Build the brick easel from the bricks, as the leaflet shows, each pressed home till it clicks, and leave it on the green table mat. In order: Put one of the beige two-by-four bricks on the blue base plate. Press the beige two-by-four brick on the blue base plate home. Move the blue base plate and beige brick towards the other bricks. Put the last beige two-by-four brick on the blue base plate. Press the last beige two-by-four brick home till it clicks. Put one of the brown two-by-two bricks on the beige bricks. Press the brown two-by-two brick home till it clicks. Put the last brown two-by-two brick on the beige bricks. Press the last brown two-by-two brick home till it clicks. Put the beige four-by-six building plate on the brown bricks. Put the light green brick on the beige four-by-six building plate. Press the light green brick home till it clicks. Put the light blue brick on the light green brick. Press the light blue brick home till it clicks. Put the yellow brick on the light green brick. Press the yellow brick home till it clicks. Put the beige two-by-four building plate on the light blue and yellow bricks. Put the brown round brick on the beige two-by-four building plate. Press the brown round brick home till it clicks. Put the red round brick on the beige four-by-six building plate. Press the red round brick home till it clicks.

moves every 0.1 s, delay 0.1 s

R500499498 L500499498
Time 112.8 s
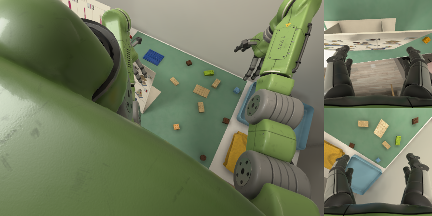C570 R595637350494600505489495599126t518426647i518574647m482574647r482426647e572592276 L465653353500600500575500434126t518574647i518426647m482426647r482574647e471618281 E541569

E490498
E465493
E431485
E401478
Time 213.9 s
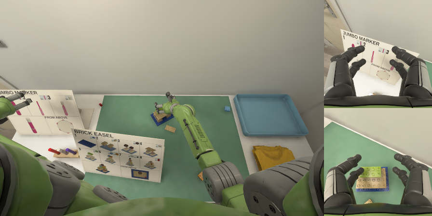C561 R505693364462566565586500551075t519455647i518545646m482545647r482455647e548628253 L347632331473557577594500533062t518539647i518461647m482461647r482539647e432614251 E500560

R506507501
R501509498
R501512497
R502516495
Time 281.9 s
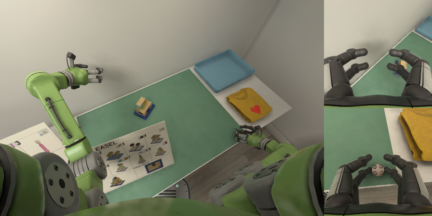C561 R618710324469567568591500542025t519480646i518521646m482522648r482477648e575633252 L422630368522558579596501473043t518530631i518471630m482471631r482529630e441632260 E500560

R499480499500500500500r500504499
R499483499m500496498
R500490500
Rm500496498r500505498
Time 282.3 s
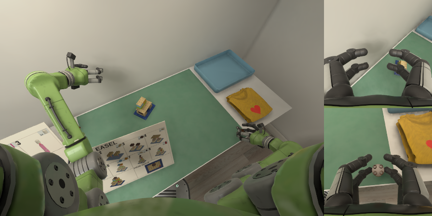C561 R618703324469567568591500542025t519480646i518521646m482522647r482478647e573632251 L422630368522558579596501473043t518530631i518471630m482471631r482529630e441632261 E500560

hold
Rm500495499
hold
R498499500r500505499
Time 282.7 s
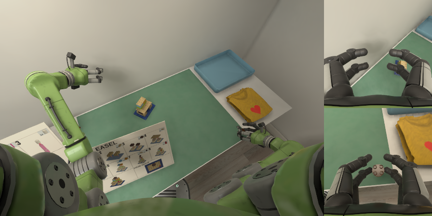C561 R618702324469567568591500542025t519480646i518521646m482522647r482478647e573632251 L422630368522558579596501473043t518530631i518471630m482471631r482529630e441632260 E500560

R492498508499499500500m500494499
R484497518499497500500r500506499
R476496529498495500500
R470495536498494500500
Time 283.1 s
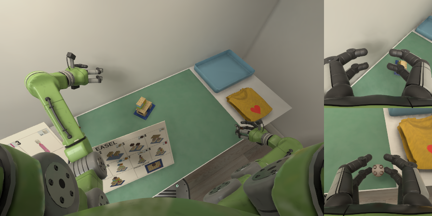C561 R615702328468568566590500544025t519480646i518521646m482522647r482478647e572632252 L422630369521558579596501473043t518530631i518471630m482471631r482529630e441632261 E500560

R466494539498493500500m500494498r500506498
R463494538498493500500m500493498
R460494536499493499500r500507498
R458493533500493499500
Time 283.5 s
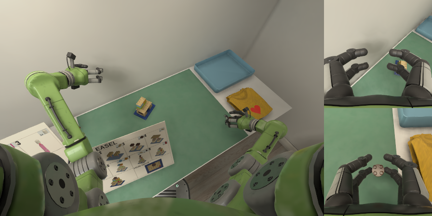C561 R601700344462570560585502552025t519480646i518521646m482522647r482478647e570630258 L422630368521558579596501473043t518530631i518471630m482471631r482529630e441632260 E500560

R457492531500494500500
R456492530499494500500m500493498
R454493528499494500500
R453493526500494500500
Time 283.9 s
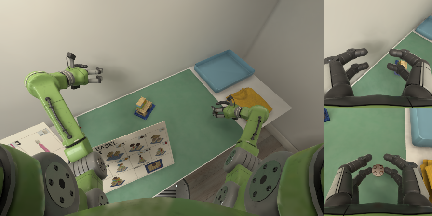C561 R582698358457571555580502560025t519480646i518521646m482522647r482478647e567629264 L422630368521558579596501473043t518530631i518471630m482471631r482529630e441632260 E500560

R452492522501494500500m500492498r500508498
R450492519501494500500
R449492517500495500500
R449491516500495500500
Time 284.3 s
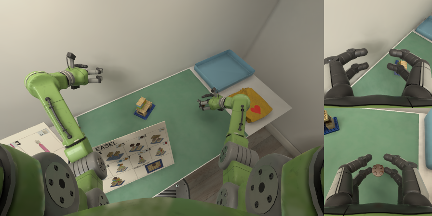C561 R562695368453572551575502567025t519480646i518521646m482522647r482478647e562628268 L422630368521558579596501473043t518530631i518471630m482471631r482529630e441632260 E500560

R449491514501494500500
R448491511501494500500r500508497
R448492507501495501500r500509497
R448491504501495501500
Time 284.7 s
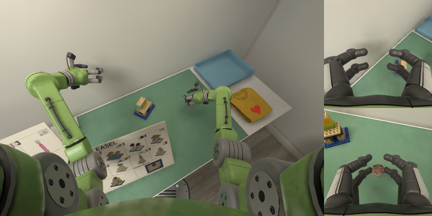C561 R540692375449572547569501572025t519480646i518521646m482522647r482478647e557627272 L422630368521558579596501473043t518530631i518471630m482471631r482529630e441632260 E500560

R447490502502494501500m500491497
R447490502502494501500
R447491500501495501500
R447490498501495501500
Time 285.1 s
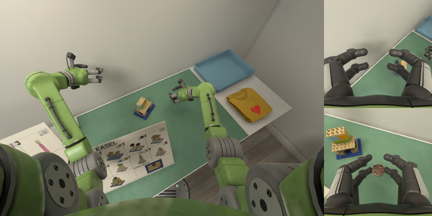C561 R520689376446571544564501577025t519480646i518521646m482522647r482479646e551626273 L422630368522558579596501473043t518530631i518471630m482471631r482529630e441632260 E500560

R448490493501495502500
R449490490501494502500m500491497
R449490488502494502500
R449490487502495502500m500490497
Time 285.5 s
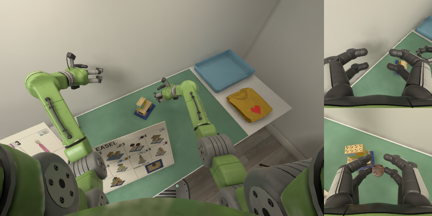C561 R497685375442570541558501581025t519480646i518521646m482522647r482479646e545625274 L422630368522558579596501473043t518530631i518471630m482471631r482529630e441632260 E500560

R451490487501495502500r500509498
R455491489501495502500m500490498
R468499492r500510498
R482507495500498501500
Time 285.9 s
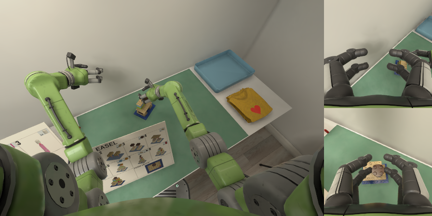C561 R473680370437568538551500586025t519480646i518521646m482521647r482478647e538624275 L422630368522558579596501473043t518530631i518471630m482471631r482529630e441632260 E500560

R493508497m500490497r500510497
R500506498r500510497
R502503499
R502502499
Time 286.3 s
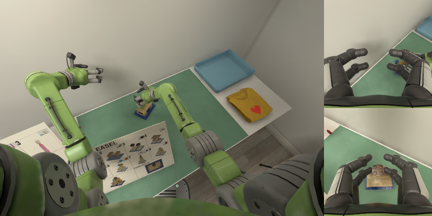C561 R468683369436567536549500587025t519480646i518521646m482521647r482478647e537625276 L422630368522558579596500473043t518530631i518471630m482471631r482529630e441632260 E500560

Rr500511496
hold
hold
R500500500
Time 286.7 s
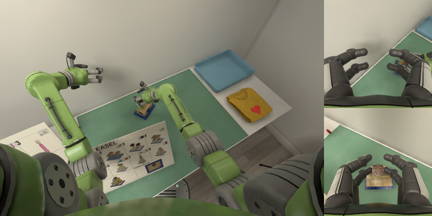C561 R468684369435567536549500587025t519480646i518521646m482521647r482479647e536625276 L422630368522558579596500473043t518530631i518471630m482471631r482529630e441632260 E500560

R499501501501501500500m500489496
R499502501
R500502500500501500500
R500503499
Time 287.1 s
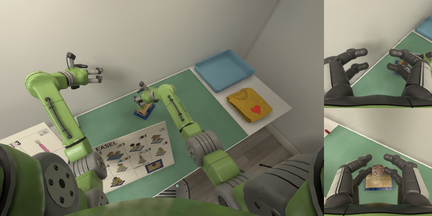C561 R467685370436567537550500587025t519480646i518521646m482521647r482479647e536625276 L422630368522558579596500473043t518530631i518471630m482471631r482529630e441632260 E500560

R500505499
R501506498
R501505498
Rr500511496
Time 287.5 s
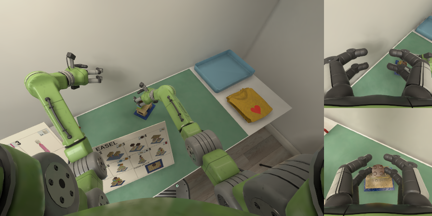C561 R467687370436567537551500586025t519480646i518521646m482521647r482479647e536625277 L422630368522558579596500473043t518530631i518471630m482471631r482529630e441632260 E500560

hold
hold
Rt500493500i500506500m500495497r500505497
Rt500491500i500509500m500499497r500501498
Rm500500498r500500498
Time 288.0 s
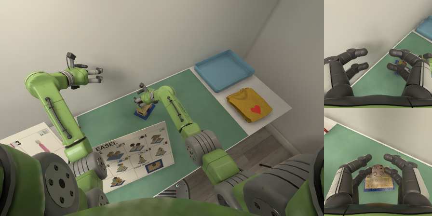C561 R467688370436567538551500586028t519478646i518522646m482522646r482479646e536626277 L422630368522558579596500473043t518530631i518471630m482471631r482529630e441632260 E500560

Ri500504500m500501499r500499499
Rm500502500r500497500
Rm500503501r500496501
Rm500504501r500495501
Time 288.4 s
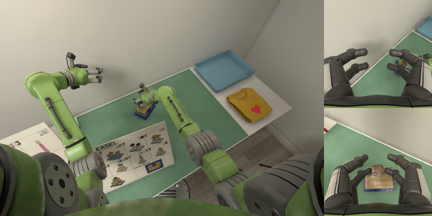C561 R467688369436567537551500586042t519471646i518529646m482524645r482476645e536626277 L422630368522558579596500473043t518530631i518471630m482471631r482529630e441632260 E500560

Rm500504501r500496501
Rm500503501r500497501
Rm500502501r500498501
hold
R501496499
R501490499
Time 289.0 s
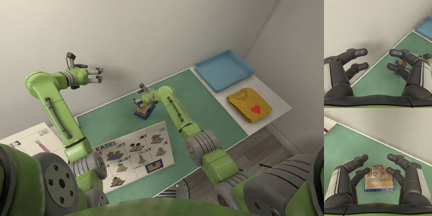C561 R467688369436567537551500586042t519471646i518529646m482529646r482471646e536626277 L422630368522558579596500473043t518530631i518471630m482471631r482529630e441632260 E500560

R501484499
R501480500
R503484502
R506492508
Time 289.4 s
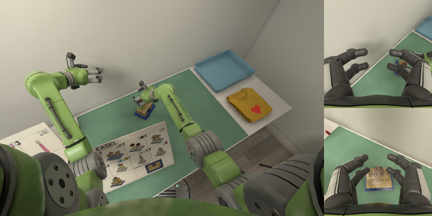C561 R467683369436567538551500586042t519471646i518529646m482529646r482471646e536624276 L422630368522558579596500473043t518530631i518471630m482471631r482529630e441632260 E500560

R509498513
R510502515
R508504511
R505506505
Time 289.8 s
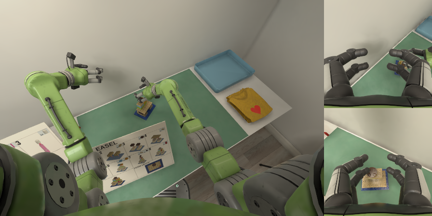C561 R470681374436567537550500586042t519471646i518529646m482529646r482471646e536623280 L422630368522558579596500473043t518530631i518471630m482471631r482529630e441632260 E500560

R502507500
R501509497
R501509496
R502513496
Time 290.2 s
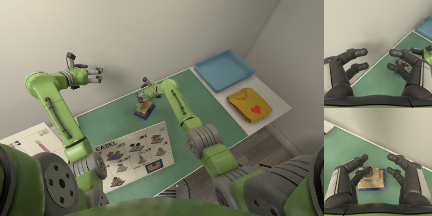C561 R471684376436567537551500586043t519471646i518529646m482529646r482471646e536623281 L422630368522558579596500473043t518530631i518471630m482471631r482529630e441632260 E500560

R503515496r500498501
R504516495
R503517495r500498502
R503517495
